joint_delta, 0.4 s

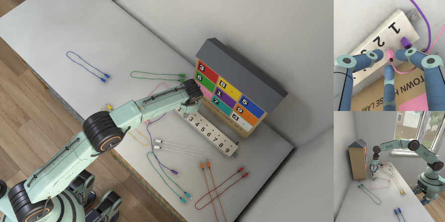R joints 21 45 55 11 62 -37, 629 -225 63, 17 3 -98, 96 21 17, 23, tips 0 -19 147, 17 10 146, -17 9 147. Torso joints 166. Base. Camera 143 -432 1284, 31 21 -92, 58 -81 1

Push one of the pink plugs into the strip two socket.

R535441537532521582501t500500500i500500501m500500500
